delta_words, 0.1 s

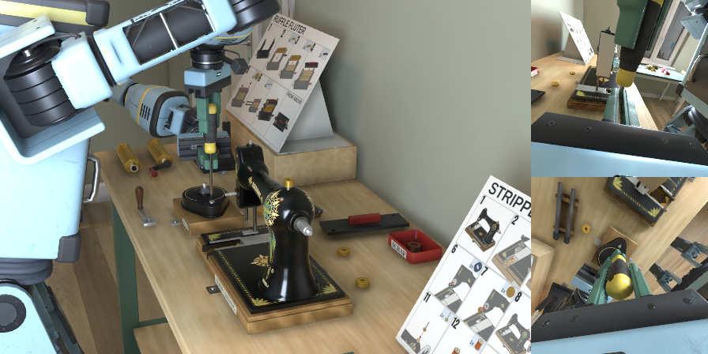R -117 468 1550, -1 100 0, -43 0 -90, 34. L -117 553 1552, 22 6 -97, -98 -1 -22, 6. Base. Camera 696, 0 35 94, 100 0 0

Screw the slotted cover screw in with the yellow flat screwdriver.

R down 1 near 1 ccw 2 close 32 L right 2 up 2 near 2 tipaway 0 open 36 B500500500
